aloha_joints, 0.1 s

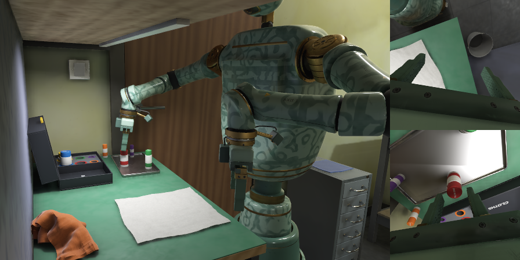R joints 32 74 -44 111 89 -88 77, 404 -421 90, 14 -5 -99, 31 95 0, 46. L joints 58 61 -69 130 104 -110 68, 346 250 128, 1 -1 -100, 55 84 0, 110. Torso joints 361. Base. Camera 764 761 404, -50 -85 -19, -86 50 3
[1.007, 1.067, -1.208, 2.269, 1.807, -1.924, 1.180, 1.00, 0.551, 1.297, -0.763, 1.937, 1.559, -1.538, 1.348, 0.42, 0.361, 0.000, 0.000, 0.000]

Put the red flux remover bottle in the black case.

[1.006, 1.068, -1.208, 2.269, 1.807, -1.923, 1.180, 1.00, 0.525, 1.276, -0.774, 1.910, 1.513, -1.497, 1.329, 0.40, 0.361, 0.000, 0.000, 0.000]
